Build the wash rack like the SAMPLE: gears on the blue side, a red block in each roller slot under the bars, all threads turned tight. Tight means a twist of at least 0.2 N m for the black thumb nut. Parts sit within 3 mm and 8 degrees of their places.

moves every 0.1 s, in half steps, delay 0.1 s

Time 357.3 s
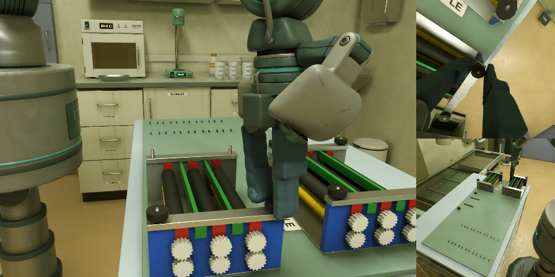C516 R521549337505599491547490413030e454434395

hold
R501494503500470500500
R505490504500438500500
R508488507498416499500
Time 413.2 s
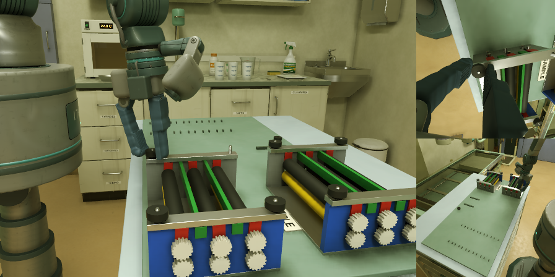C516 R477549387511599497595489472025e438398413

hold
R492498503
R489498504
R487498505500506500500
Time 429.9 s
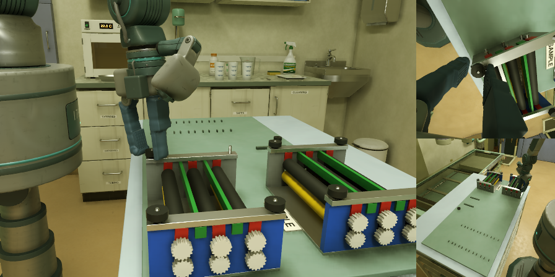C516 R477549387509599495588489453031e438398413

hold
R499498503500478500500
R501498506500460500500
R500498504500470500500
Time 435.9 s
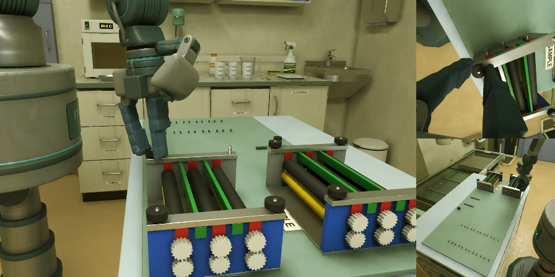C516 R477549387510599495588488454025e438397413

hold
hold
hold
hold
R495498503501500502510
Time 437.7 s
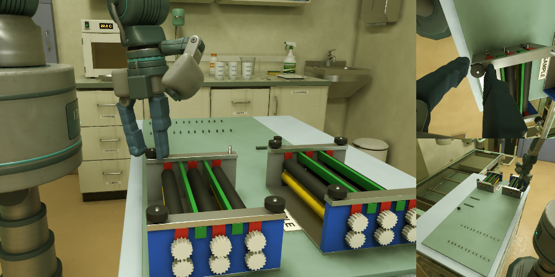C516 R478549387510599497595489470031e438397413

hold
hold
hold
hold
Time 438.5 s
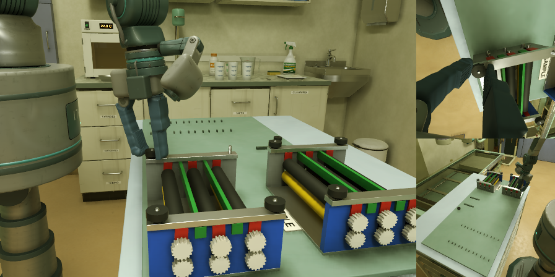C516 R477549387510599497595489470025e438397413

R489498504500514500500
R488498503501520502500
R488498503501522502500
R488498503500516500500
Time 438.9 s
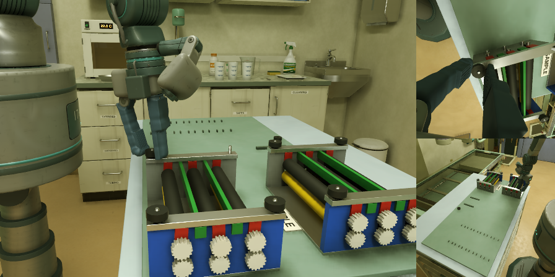C516 R477549387510599496592489463025e438397413

R488498504502510499500
R489498504503508501500
R489500504501508502500
hold
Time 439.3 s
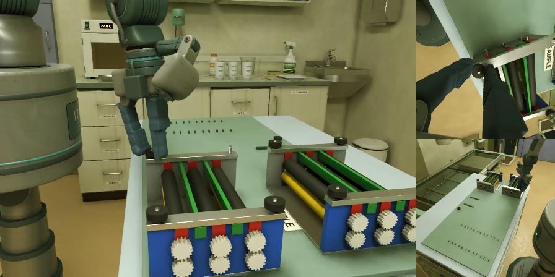C516 R477549387510599495589489455025e438397413

R489500505501506502500
hold
hold
hold
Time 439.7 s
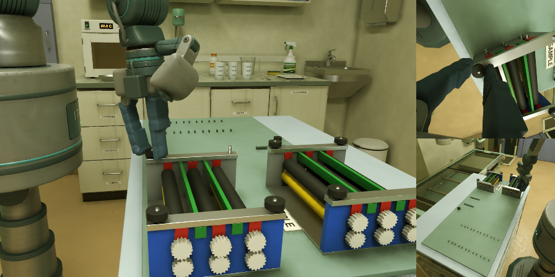C516 R477549387510599495587489453024e438397413

hold
R495498503501500502510
R500498500501500502506
hold
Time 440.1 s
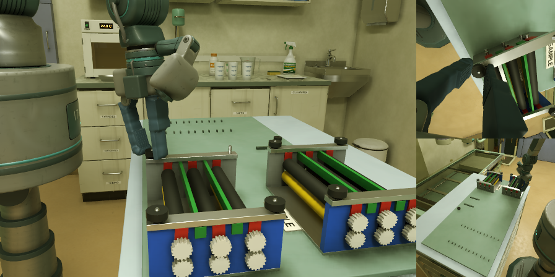C516 R477549387510599495587489453025e438397413

hold
hold
hold
hold
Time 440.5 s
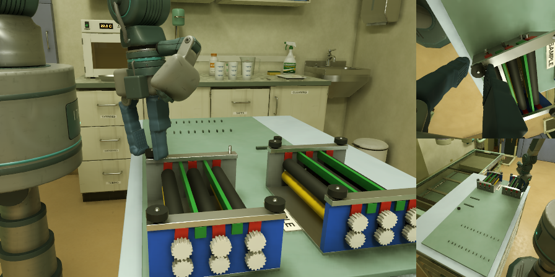C516 R477549387509599495587490452031e439398413

R499496503500480500500
R501496506499462498500
R500498504499470498500
hold
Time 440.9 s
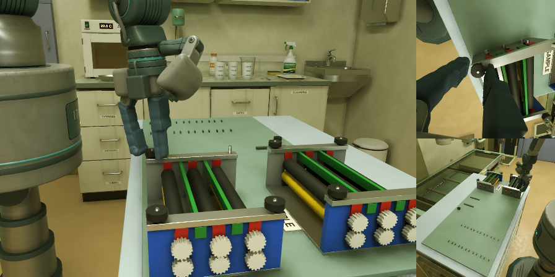C516 R478549387510599496593489465031e438398413

hold
R496496501500500500469
hold
hold
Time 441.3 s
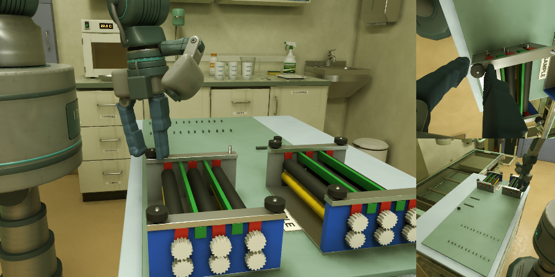C516 R478549387510599497595489470031e438397413

R498498501
hold
hold
hold
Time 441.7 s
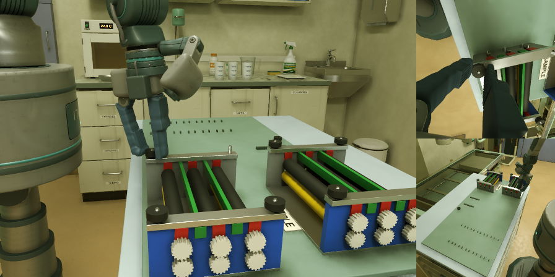C516 R477549387510599497595489470025e438398413

hold
R494498502
R491498504500502500500
R489500504500508500500
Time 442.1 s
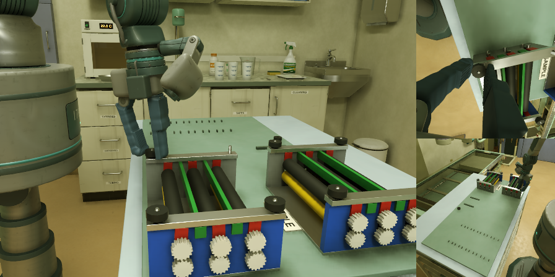C516 R477549387510599497595489470024e438397413

R489500504500514500500
R488500503500520500500
R488500503501522502500
R488500503501516502500
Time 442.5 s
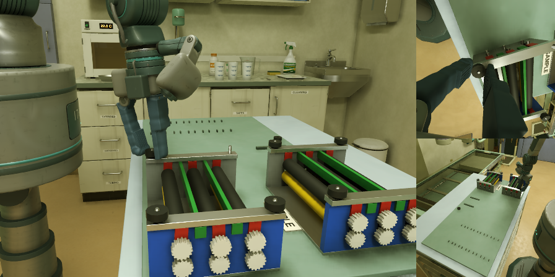C516 R477549387510599495591489461025e438397413

R488500504501510502500
R489500504500508500500
R489500504501506502500
R489500504501506502500
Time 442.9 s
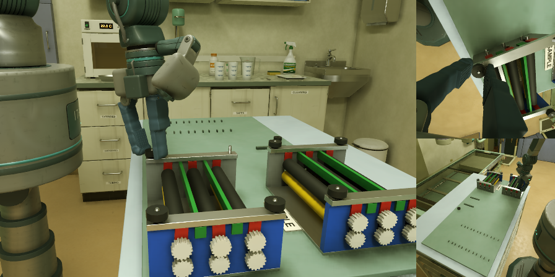C516 R477548387510599494588488455025e438397414

R489500505501506502500
hold
hold
hold
hold
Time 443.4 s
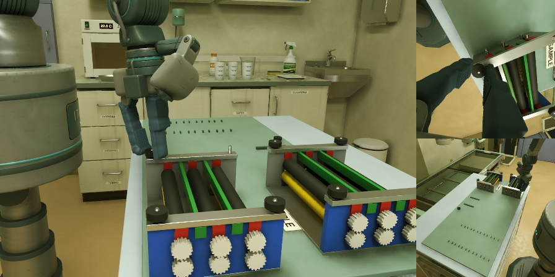C516 R477548387510599494587489453024e438397414

R495500503501502502510
R500498500501502502506
hold
hold
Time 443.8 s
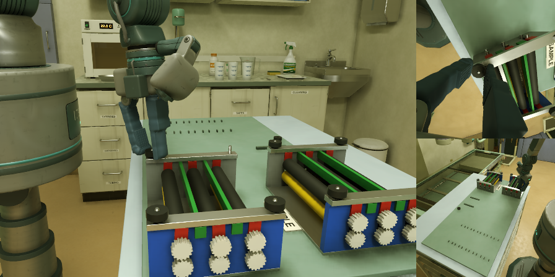C516 R477548387509599495587489452030e438397414

hold
hold
hold
hold
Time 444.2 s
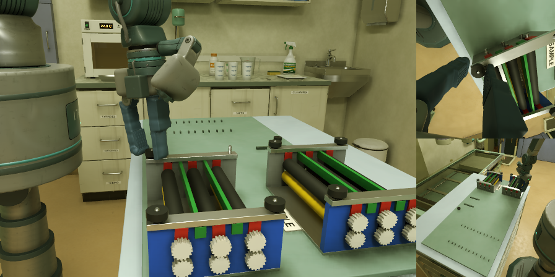C516 R477549387509599495587490452031e439398414

R499498503499480498500
R500498504499462498500
R500498504500470500500
hold
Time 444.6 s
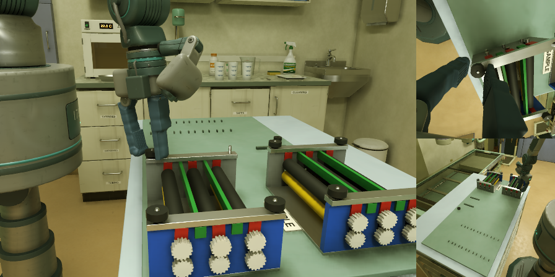C516 R478549387510599496593489464031e438398413

hold
R496496501500500500469
hold
hold
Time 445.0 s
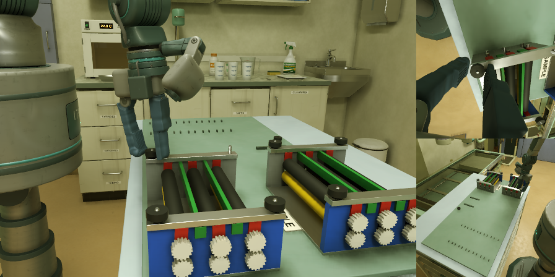C516 R478549387510599496595490469031e439398413

hold
hold
hold
R494498502
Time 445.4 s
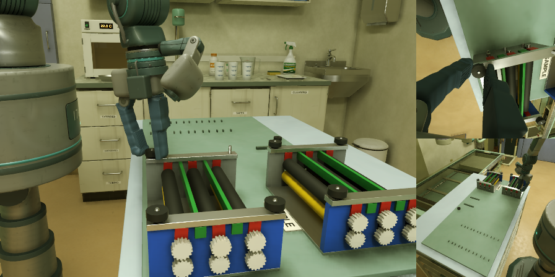C516 R477549387510599497595490469025e438398413

R491498504
R489498504500506500500
R488498503500514500500
R488498503502520499500
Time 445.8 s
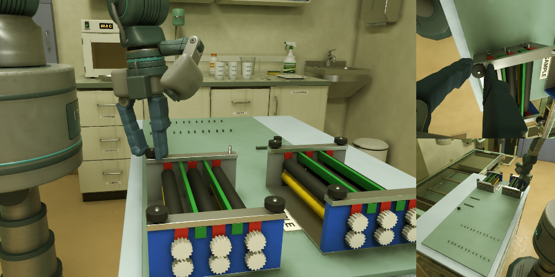C516 R477549387510599496594489467025e438397413

R488498503502522499500
R488500503500518500500
R489500506501510502500
R490500506501506502500
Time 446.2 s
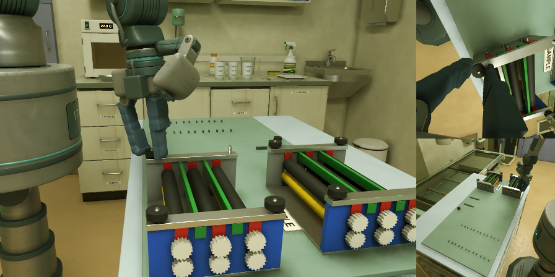C516 R477549387510599495589488457025e438397413

R489500504501506502500
R489500504501508502500
hold
R489500505501504502500
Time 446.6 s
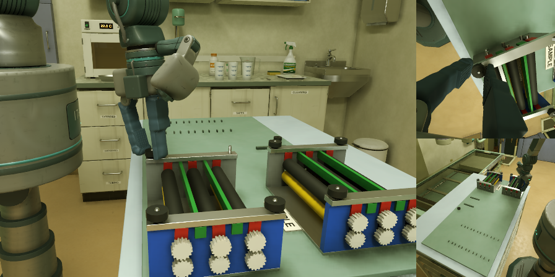C516 R477549387510599495587489453025e438397414

hold
hold
hold
hold
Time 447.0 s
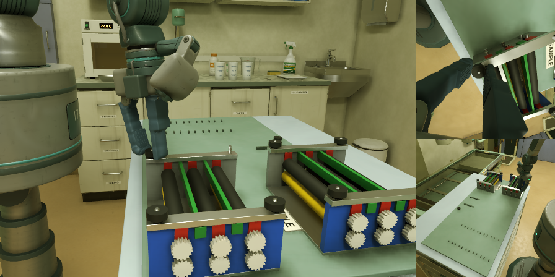C516 R477549387510599495587489452024e438397414

R495498503500502500510
R500498500501502502506
hold
R500498500500500500500
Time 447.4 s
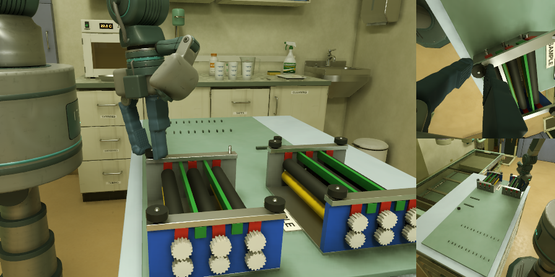C516 R477549387509599495587489452025e438397414

hold
hold
hold
hold
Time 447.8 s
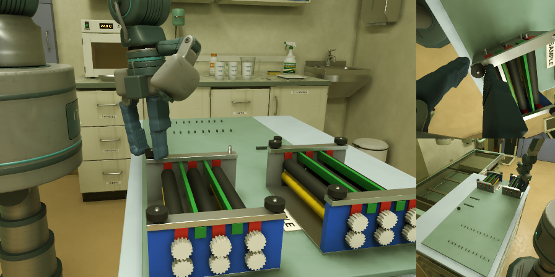C516 R477549387509599495587489452031e439398413

R499498503500480500500
R500498504500462500500
R500496504500470500500
R499496503
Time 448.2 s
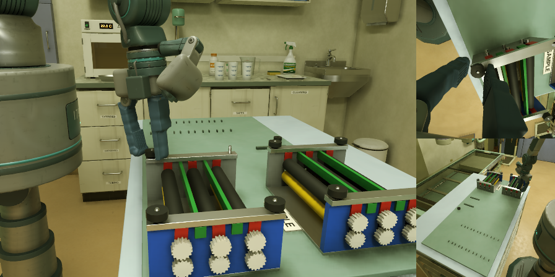C516 R478549387510599496593490464031e439398413

hold
R496498501499500498469
hold
hold
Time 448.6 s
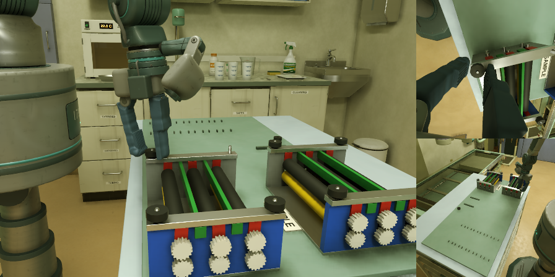C516 R478549387510599497594489469028e438398413

hold
hold
hold
R494498502
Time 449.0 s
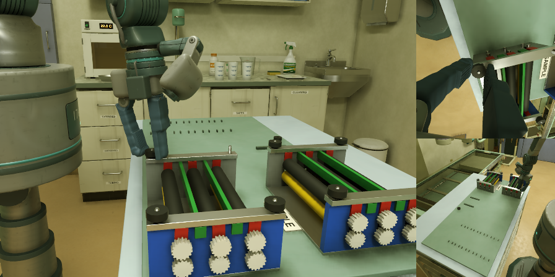C516 R477549387510599496594489469025e438398413

R491498504500502500500
R489498504500508500500
R488498503500514500500
R488498503501520502500
